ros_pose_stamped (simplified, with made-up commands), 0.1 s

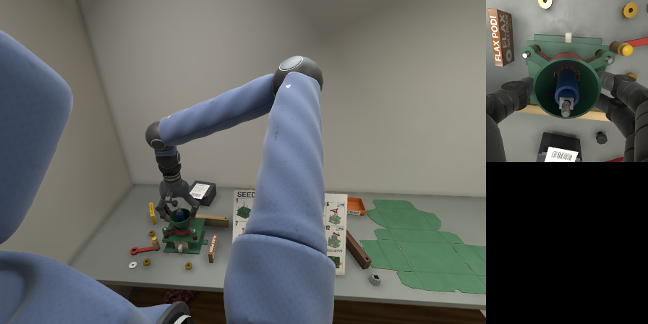R 619 134 156, 0 0 -100, -12 99 0, 71, tips 0 -50 177, 15 44 178, -15 44 178. Base. Camera 10 -239 798, 84 16 -51, 19 -98 -1
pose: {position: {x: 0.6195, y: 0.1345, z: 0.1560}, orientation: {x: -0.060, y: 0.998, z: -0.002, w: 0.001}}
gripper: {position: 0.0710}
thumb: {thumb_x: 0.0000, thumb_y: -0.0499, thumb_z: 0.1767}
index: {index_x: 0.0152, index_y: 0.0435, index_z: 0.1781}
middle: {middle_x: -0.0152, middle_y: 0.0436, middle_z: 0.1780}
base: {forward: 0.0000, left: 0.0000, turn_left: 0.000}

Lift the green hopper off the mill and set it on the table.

pose: {position: {x: 0.6194, y: 0.1349, z: 0.1561}, orientation: {x: -0.060, y: 0.998, z: -0.001, w: 0.001}}
gripper: {position: 0.0553}
thumb: {thumb_x: 0.0000, thumb_y: -0.0369, thumb_z: 0.1747}
index: {index_x: 0.0152, index_y: 0.0335, index_z: 0.1761}
middle: {middle_x: -0.0152, middle_y: 0.0336, middle_z: 0.1760}
base: {forward: 0.0000, left: 0.0001, turn_left: 0.000}
